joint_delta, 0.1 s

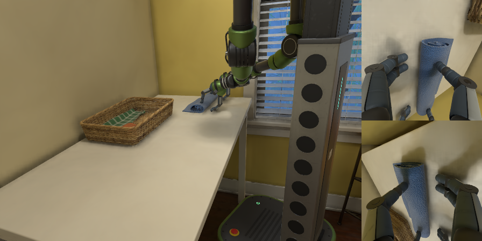R joints 21 -13 83 88 -35 80, 504 -268 817, 53 15 -83, -80 -23 -55, 55, tips 0 -37 145, 12 36 147, -12 36 146. L joints -62 8 61 -78 -73 -72, 442 -81 816, 52 15 -84, 81 24 54, 55, tips 0 37 145, 12 -36 146, -12 -36 146. Torso joints 746. Base. Camera -321 984 1220, 63 -69 -35, -75 -65 -7

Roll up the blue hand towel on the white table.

R498501497503501497499t500500500i500500500m500500500 L500502496500500502501t500501500i500500500m500499500 B500500500
